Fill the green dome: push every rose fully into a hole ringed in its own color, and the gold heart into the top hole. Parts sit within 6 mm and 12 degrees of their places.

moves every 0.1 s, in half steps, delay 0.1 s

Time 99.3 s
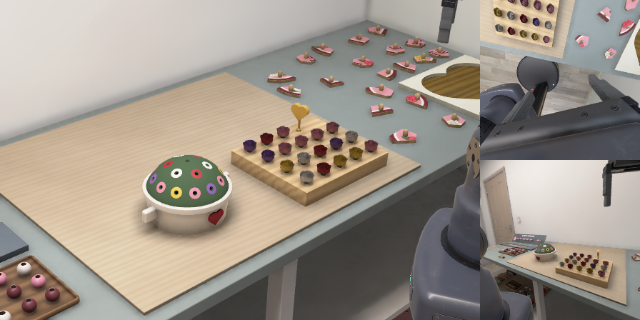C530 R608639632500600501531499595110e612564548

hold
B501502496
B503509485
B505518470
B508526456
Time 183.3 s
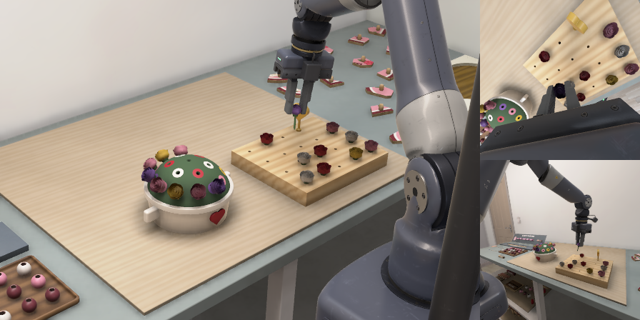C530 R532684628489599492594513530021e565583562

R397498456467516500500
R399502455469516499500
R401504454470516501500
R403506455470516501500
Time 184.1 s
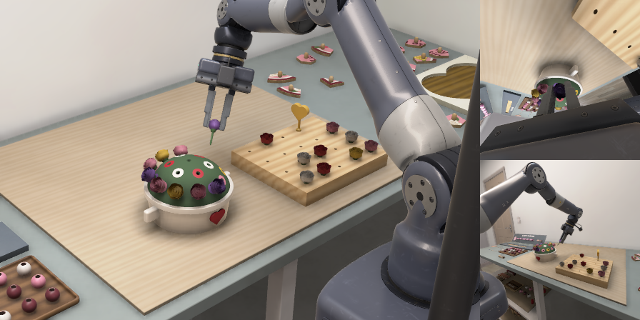C530 R491687610481586452598520497021e545602571

R488508488487506502500
R497502495
hold
hold
hold
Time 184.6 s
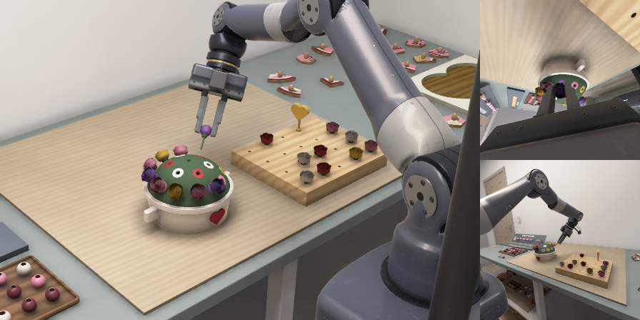C530 R489689608478582446598520492021e543606573

hold
hold
R504500498
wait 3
R498506490
R496514482
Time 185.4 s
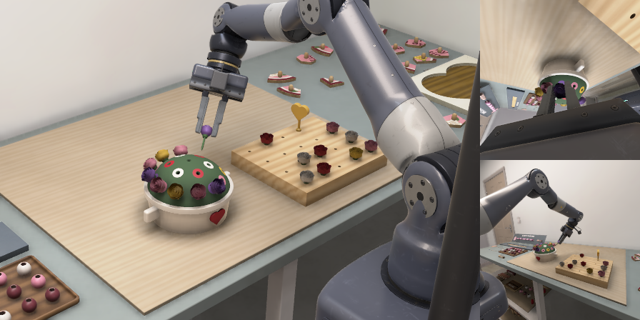C530 R489689608478582446598520492021e543606573

R497514479
R498512481
R498512481
R497514479
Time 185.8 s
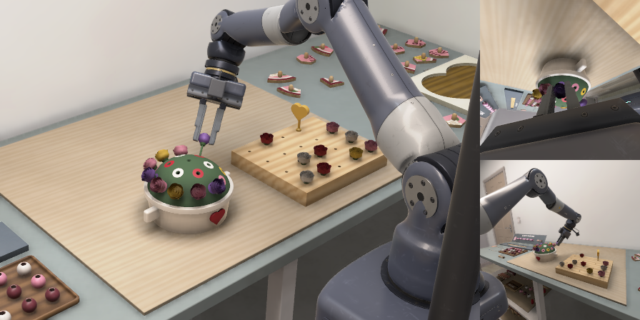C530 R488692604479582446598520492021e542605572

R497516479
R497516479
R498512481
R498510486
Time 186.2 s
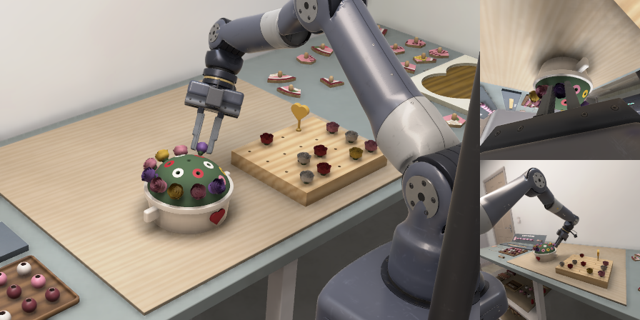C530 R487695600478582446598521492021e541604571

hold
hold
R501500497500500500510
R502498499
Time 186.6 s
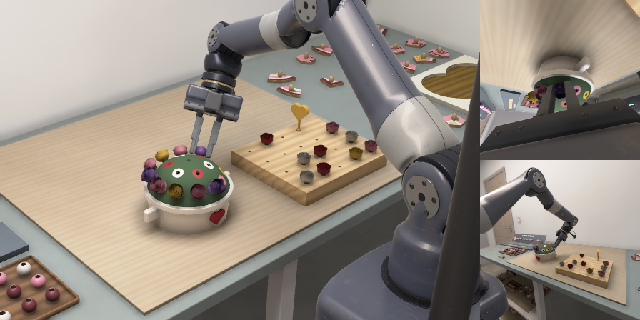C530 R486696599478582446598521492021e541604571

hold
R504496503
R505488511
R508480523502502499509
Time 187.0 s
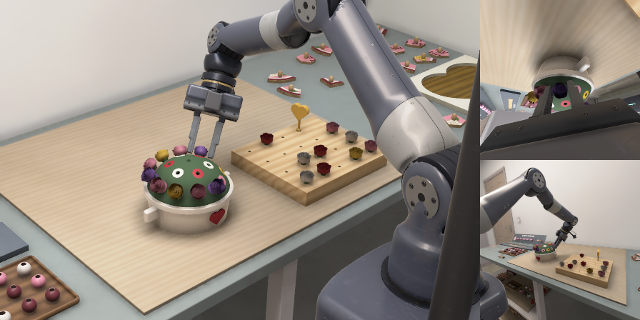C530 R487696599479582446598520492031e541604571

R519468540505504497500
R535460554510508493500
R561464559515512490500
R583474554517514490500
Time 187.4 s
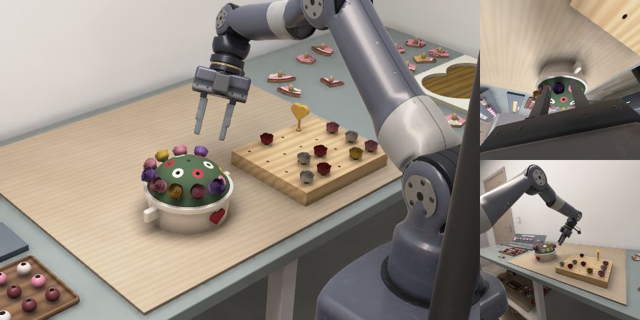C530 R492689609479585452598517489040e544603572

R597486547519514489500
R602496542521514488500
R604500537521514488500
R606504532518514487500
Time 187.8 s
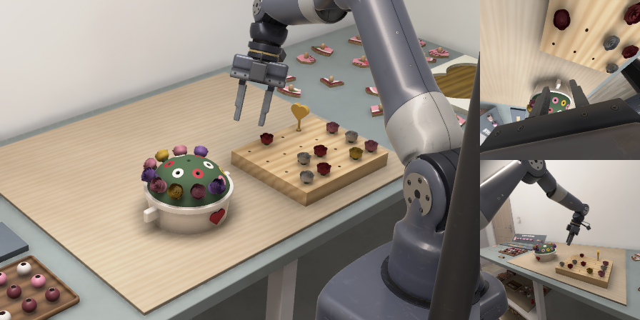C530 R513686619482593467597511480040e554595570

R609508530518514487500
R607510529521514488500
R608512526521516488500
R607514524520516486500
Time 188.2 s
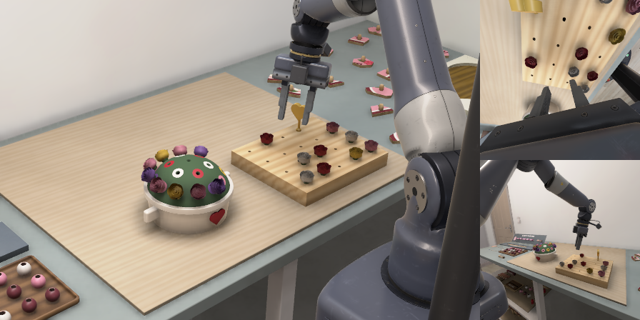C530 R537688626488598482595506471040e565588567

R609518524520514486500
R607520524521514488500
R606524523521514488500
R603528522520516486500
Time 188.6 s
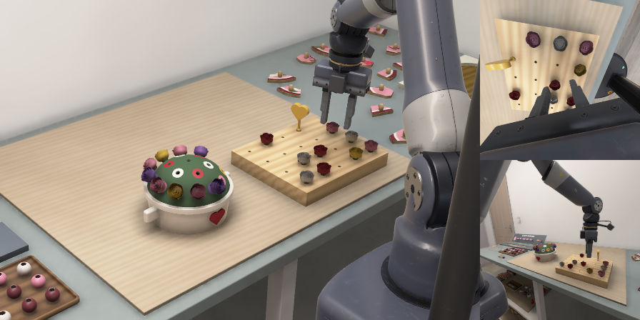C530 R560693631496600497592503461040e573584565

R589532520520516486500
R571534515519514489500
R544542508514510491500
R517544503508506494500
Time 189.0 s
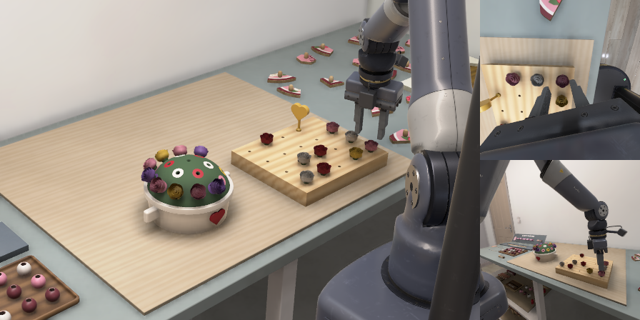C530 R578700634505599511587501451040e580583566

R504538500
R502526499
hold
R499502498
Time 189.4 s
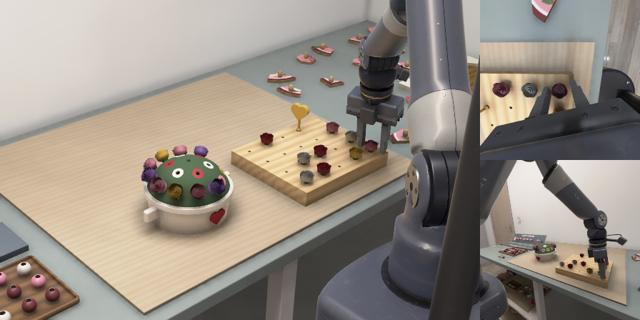C530 R579708635507599513586500450040e580587569

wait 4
R499498498
hold
hold
hold
R500500500
R498500501500500500476
hold
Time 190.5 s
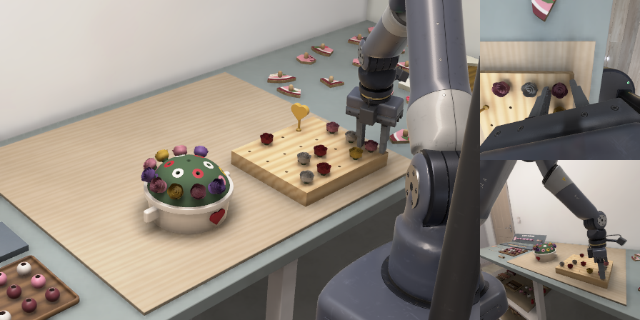C530 R579708635507599513586500450040e579587569

hold
hold
hold
hold
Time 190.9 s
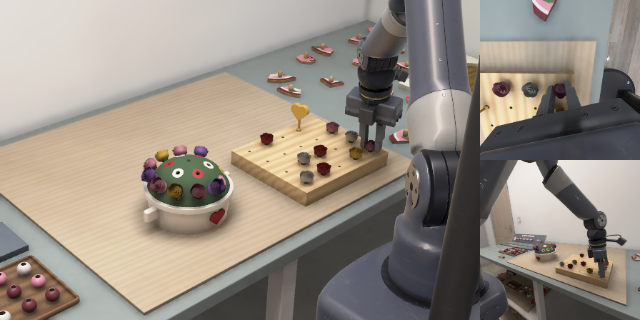C530 R578708635507599513586500450021e579587570

R501496497
R501486497500500500494
R502470499
R500448500498502501500
R495434498493504503500
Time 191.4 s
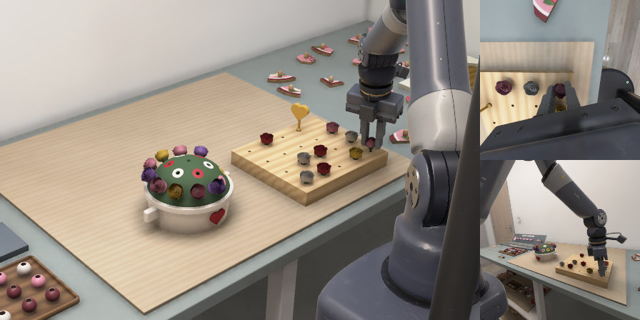C530 R579705635507599513586500450021e579586568

R477430489486512507500
R456438481479518508500
R431450471476520509500
R414462463474522510500
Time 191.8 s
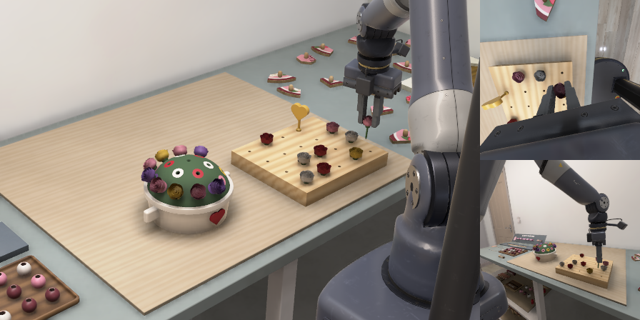C530 R575692634504600505583499444021e579581563

R405474459472524511500
R400482457472524511500
R401490454472522511500
R403494453473522513500
